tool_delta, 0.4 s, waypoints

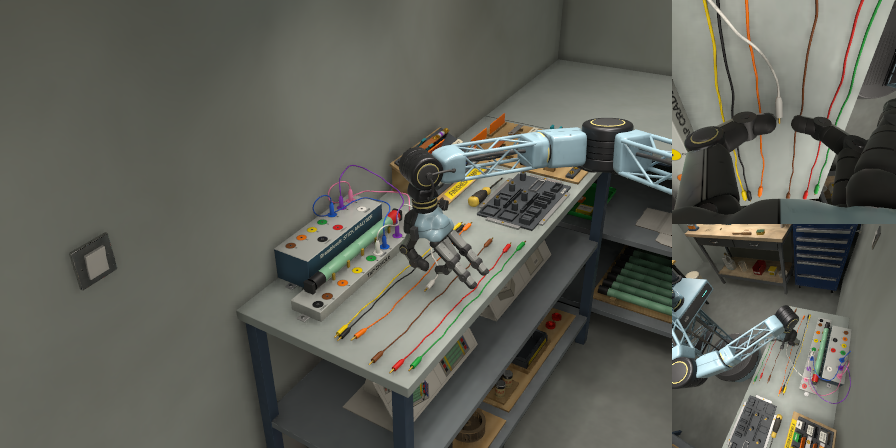R 166 1050 1459, 9 99 -5, 80 -10 -59, 18, tips 0 -22 158, 30 125 157, 0 19 160, -30 125 157. Base. Camera 1099, -4 52 85, 100 7 0

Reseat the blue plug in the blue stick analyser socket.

R503456436518512455501t500500500i500499500m500501500r500500500 B500500500
